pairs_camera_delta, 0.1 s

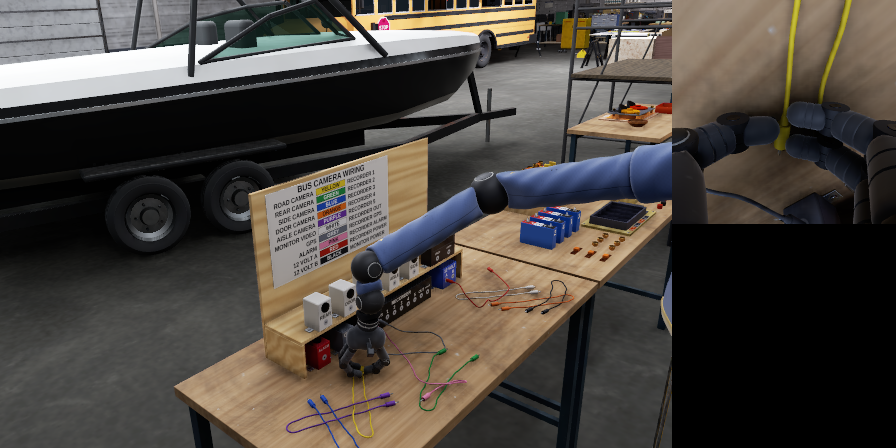R 77 440 1695, -6 88 48, -100 -3 -8, 5, tips 0 -15 158, 15 12 159, -15 13 160. Base. Camera 1012, -5 -94 -35

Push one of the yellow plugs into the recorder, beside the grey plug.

position x=+0 y=-2 z=-2 rotation rx=+0.0 ry=+0.0 rz=-0.1 grip=-5 thumb thumb_x=+0 thumb_y=+5 thumb_z=-2 index index_x=+0 index_y=-4 index_z=-1 middle middle_x=+0 middle_y=-5 middle_z=-2 | base forward=+0 left=+0 turn_left=+0.0
